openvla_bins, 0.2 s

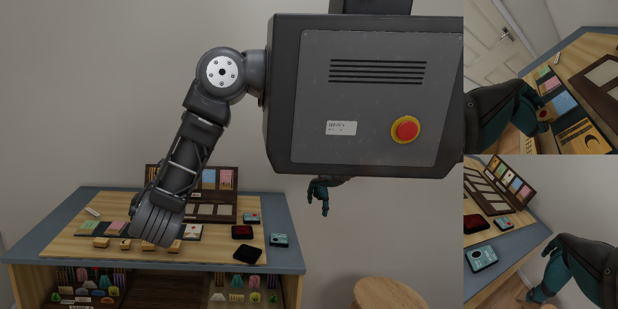R 296 179 1123, -3 95 31, -30 -31 90, 53, tips 15 0 124, 15 93 125, 6 44 74, -10 40 66. L -291 221 1102, -1 95 32, 100 1 1, 24, tips 14 -27 124, 23 -65 126, 6 -66 125, -10 -43 56. Base. Camera 652, 2 -95 -33

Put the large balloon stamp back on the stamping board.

128 128 128 128 128 128 142 128 128 128 128 128 128 128 128 128 128 128 128 91 131 118 128 127 127 23 128 128 128 128 128 128 128 128 128 128 128 128 128 128 128
